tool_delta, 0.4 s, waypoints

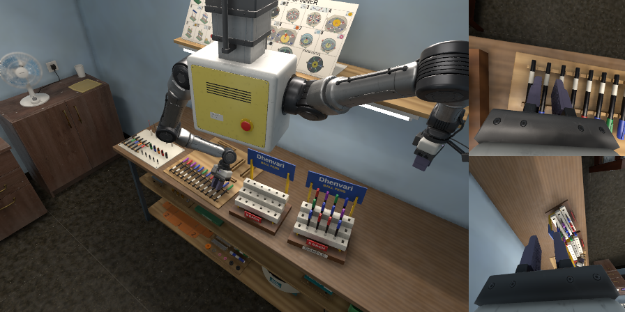R 602 638 740, 0 100 0, -74 0 -67, 24. L -101 1102 1106, -37 82 -44, -76 1 65, 21. Base. Camera 1171, -1 63 78, 100 1 0

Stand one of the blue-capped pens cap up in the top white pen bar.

R500500500 L481501526499500501500
